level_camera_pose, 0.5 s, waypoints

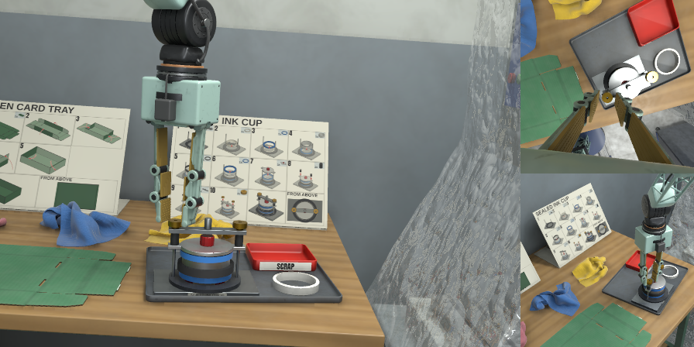R -134 302 1195, 0 100 -1, 91 -1 -41, 41. Camera 451, 1 18 98, 100 -7 0
R466576549500600499591499459041

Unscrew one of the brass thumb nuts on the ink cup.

R466577549501600500591499459016
